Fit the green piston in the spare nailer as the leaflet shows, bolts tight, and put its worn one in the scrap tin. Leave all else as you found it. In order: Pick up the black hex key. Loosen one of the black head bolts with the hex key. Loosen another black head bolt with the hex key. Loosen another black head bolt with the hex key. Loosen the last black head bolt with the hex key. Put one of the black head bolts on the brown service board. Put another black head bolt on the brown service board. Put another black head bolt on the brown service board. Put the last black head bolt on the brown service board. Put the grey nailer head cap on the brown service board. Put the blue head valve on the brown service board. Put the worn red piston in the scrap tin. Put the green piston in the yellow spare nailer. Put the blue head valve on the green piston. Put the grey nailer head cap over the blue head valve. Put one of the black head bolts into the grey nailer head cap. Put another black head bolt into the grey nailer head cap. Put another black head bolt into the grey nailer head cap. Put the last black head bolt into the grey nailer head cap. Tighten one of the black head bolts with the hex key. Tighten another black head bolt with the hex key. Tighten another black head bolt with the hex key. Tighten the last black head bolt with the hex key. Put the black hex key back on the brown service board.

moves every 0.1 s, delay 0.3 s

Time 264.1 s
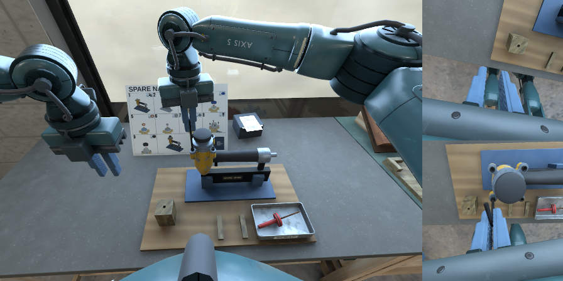C542 R486574341500600500597500524004e556525314 L444581311500600500600500504019e379520273 E497542

R500502500500522500500
R501502500499544500500e501494499
R501503500499553500500
R501503499500554500500
R501502499500554499500
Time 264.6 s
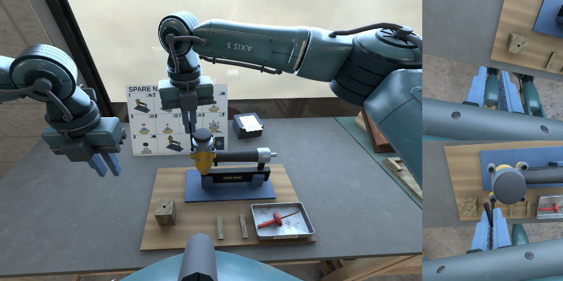C542 R486575341500600500599500513004e556525314 L444581311500600500600500504019e379520274 E497542

R501502499499554499500
R501502499499555500500
R501502498500554500500
R500502498500554499500
R500502498499554499500
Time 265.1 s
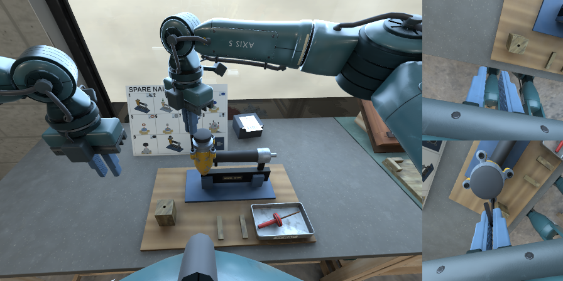C542 R487575341500600500558500418004e556521313 L444582311500600500600500504019e379520274 E497542

R499502499499554499500e498492497
R500502499499554500500
R499502498500554499500
R499502498500554499500
R499502498500554499500
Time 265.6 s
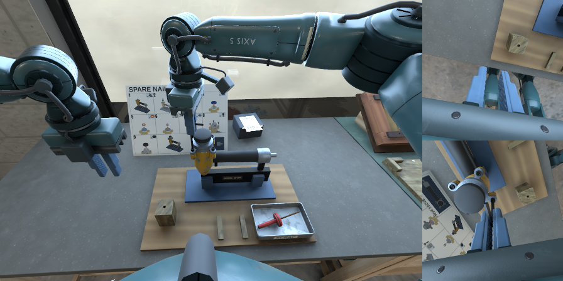C542 R486575341500600500462500407004e556517312 L444581311500600500600500504019e379520274 E497542

R499502499499554500500e497490496
R499502499499554500500
R498502500499555499500
R499502500499554499500
R498502499500554499500
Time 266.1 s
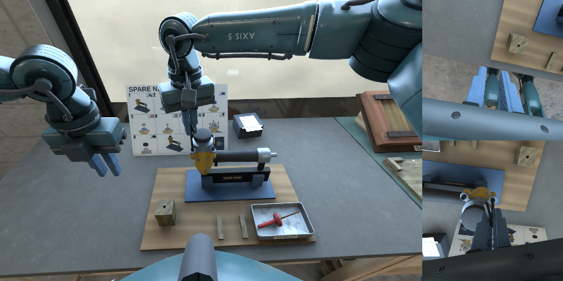C542 R486575340500600501404500471004e555513310 L444581311500600500600500504019e379520274 E497542

R499502500500554499500
R499502500499554500500
R500502501499554500500
R499502500500550499500
R499498500500532499500
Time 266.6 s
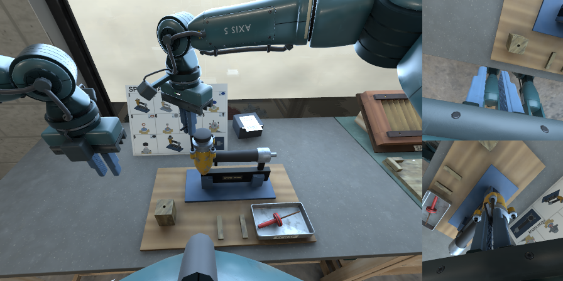C542 R485575340500600501424500565004e552508308 L444581311500600500600500504019e379520274 E497542

R500494499500509500500
R500493499499480500500
R500497499500457500500
R501500500500448501500
R501500499500446501500e506507504
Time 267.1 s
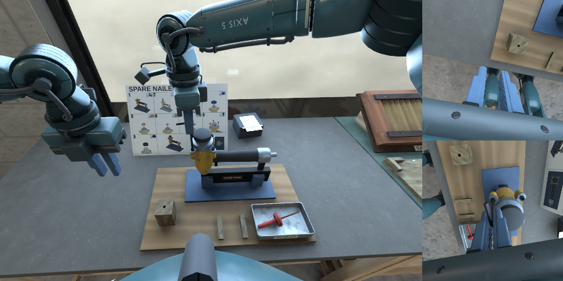C542 R485574340500600500481500598004e551504306 L444581311500600500600500504019e379520273 E497542

R501500499500445501500
R500500500500445500500
R501500500500446500500
R501500501500446501500
R501500500500445501500
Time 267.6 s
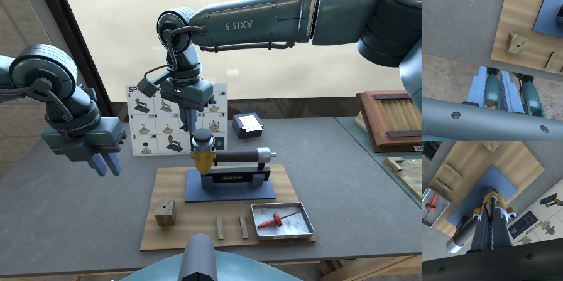C542 R486573340500600500406500535004e554510309 L444581311500600500600500504019e379520274 E497542

R502500500501445501500
R502500500501445501500
R500500501500446500500e501506502
R500500501500446500500
R499500501500445500500
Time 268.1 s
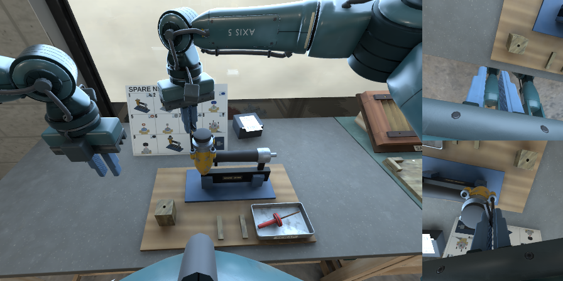C542 R486573340500600500421500439004e556516311 L444581311500600500600500504019e379520273 E497542

R500500501500445500500
R500500501500445501500
R501500501500446501500
R500500501500446500500
R498500501500445500500e498502500
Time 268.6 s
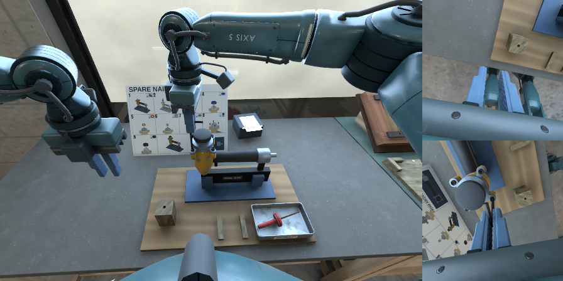C542 R486573341500600500511500401004e556520313 L444581311500600500600500504019e379520273 E497542

R498500501500445500500
R500500501500445501500
R500500500500445501500
R499500500500446500500
R498500500500446500500
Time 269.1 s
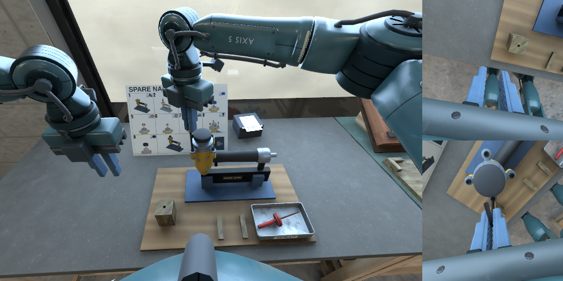C542 R486573341500600500585500447004e556522313 L444581311500600500600500504019e379520273 E497542

R498500500500445500500
R500500500500449501500
R499502500500468500500
R500504500500488500500
R500505500
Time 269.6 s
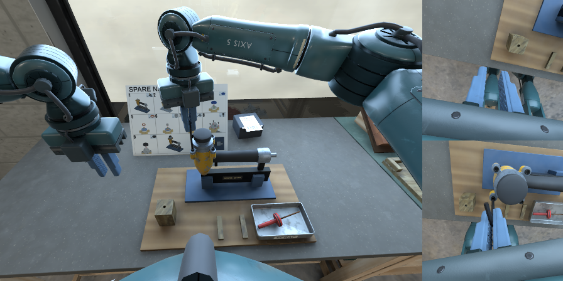C542 R486573341500600500590500544004e555525314 L444581311500600500600500504019e379520274 E497542

R501506500
hold
R500502500
hold
hold
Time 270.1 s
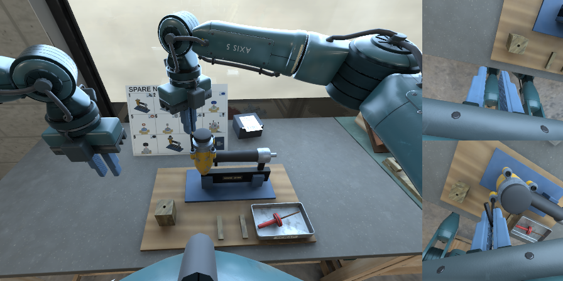C542 R486575341500600500573500568004e555527314 L444581311500600500600500504019e379520274 E497542

R501502500500523500500
R501502500500545500500
R501502500500554499500e500495499
R501502500499555499500
R501502500499555499500
R502502499500556500500
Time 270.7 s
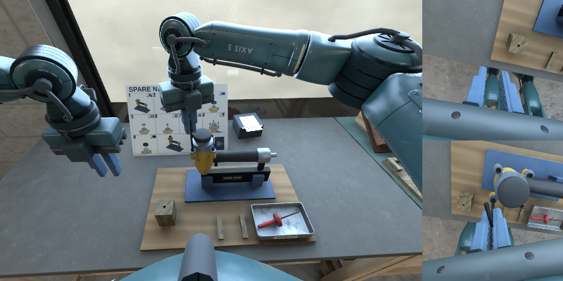C542 R486575341500600500595500533004e556527314 L444581311500600500600500504019e379520274 E497542

R502502499500556500500e501493499
R501502499499555499500
R500502499499555499500
R500502498500556499500
R501502498500556500500
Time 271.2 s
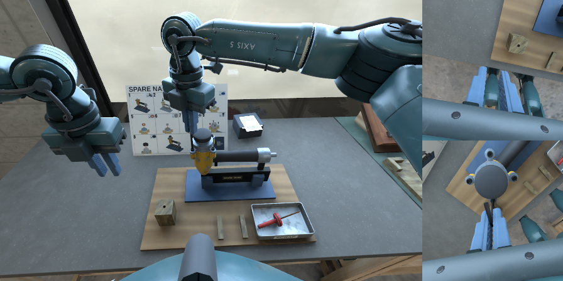C542 R486575341500600500571500430004e556522313 L444581311500600500600500504019e379520274 E497542

R500502499499556500500
R499502499499555499500
R499502498500555499500e498490497
R500502498500555500500
R499502498500556500500
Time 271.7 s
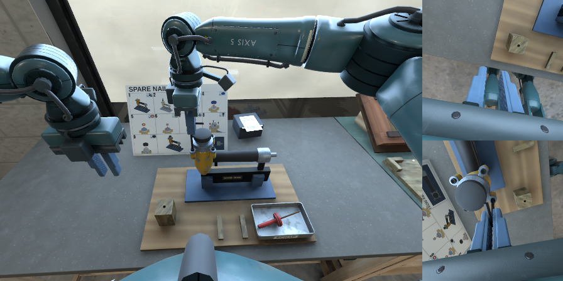C542 R487575341500600500487500401004e557520313 L444581311500600500600500504019e379520274 E497542

R498502499499555499500
R498502499499555499500
R499502500499556500500
R499502499500556500500
R498502499500555499500
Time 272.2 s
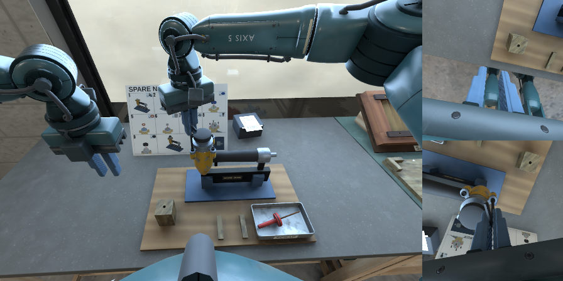C542 R486575340500600500405500468004e555515311 L444581311500600500600500504019e379520274 E497542

R498502500499555499500e494488495
R499502500499555500500
R499502500500555500500
R499502500500555499500
R499502501499551499500
